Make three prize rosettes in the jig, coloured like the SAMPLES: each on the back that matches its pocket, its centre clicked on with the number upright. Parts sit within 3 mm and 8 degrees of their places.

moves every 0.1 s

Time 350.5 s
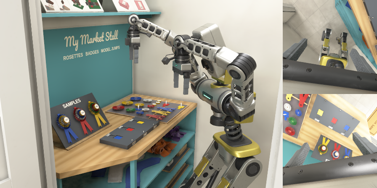C516 R489565644500600500523500403110e552544648 L543586569500600501477499597110e592549520

hold
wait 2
R500500501
R499500504501501501500
R497499511503504501500
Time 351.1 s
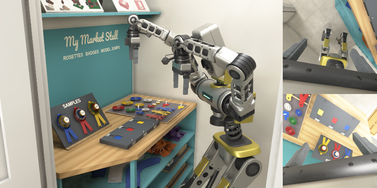C516 R488565644499600501523501403110e552544648 L543586569500600501477499597110e592549520

R495498518506506502500
R493497524508508503500
R494495530510510503500
R495493537512511504500
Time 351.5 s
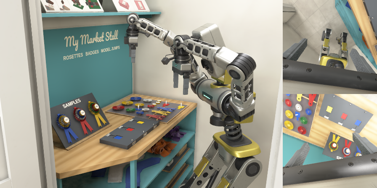C516 R486563655496599513510513401110e550545648 L543586569500600501477499597110e592549520

R496490542515513504500
R499485546517515504500e492506498
R502481548519516505500e492507497
R507477548521517505500e493506498
